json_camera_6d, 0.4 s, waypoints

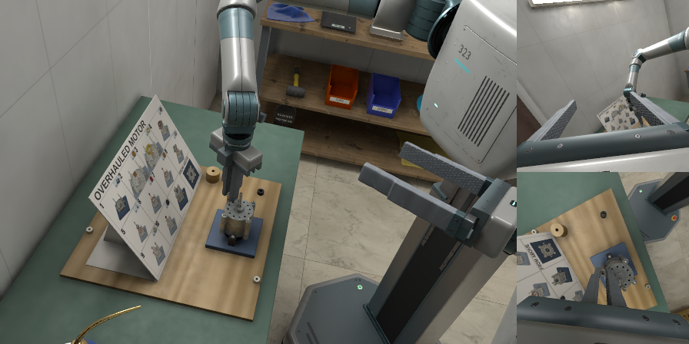R -70 52 1155, -13 72 68, 71 55 -44, 14. L 181 -12 624, -76 -47 45, 60 -24 76, 128. Base. Camera 1783, 13 -72 -68
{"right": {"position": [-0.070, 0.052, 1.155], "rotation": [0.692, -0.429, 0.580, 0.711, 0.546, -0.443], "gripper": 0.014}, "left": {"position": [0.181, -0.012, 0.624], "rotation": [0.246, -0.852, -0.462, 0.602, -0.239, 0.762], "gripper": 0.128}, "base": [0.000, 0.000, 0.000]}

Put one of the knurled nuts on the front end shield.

{"right": {"position": [-0.069, 0.055, 1.156], "rotation": [0.917, -0.169, 0.362, 0.376, 0.670, -0.640], "gripper": 0.000}, "left": {"position": [0.180, -0.012, 0.624], "rotation": [0.246, -0.852, -0.462, 0.602, -0.239, 0.762], "gripper": 0.128}, "base": [0.000, 0.000, 0.000]}
